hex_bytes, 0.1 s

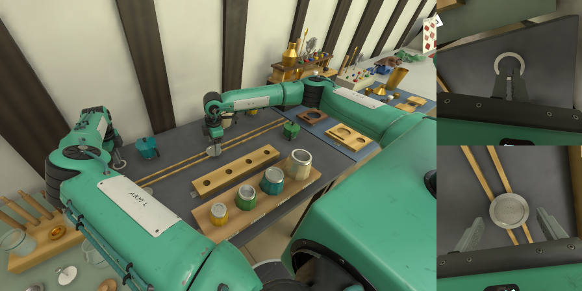R -20 578 630, 0 100 0, 34 0 -94, 86. L -417 587 554, 0 100 -1, -14 1 99, 8. Base. Camera 619, 0 68 74, 100 0 0

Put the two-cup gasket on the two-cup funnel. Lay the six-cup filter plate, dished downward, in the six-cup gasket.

7FD808849800800800386804803848800800800EAC800800800
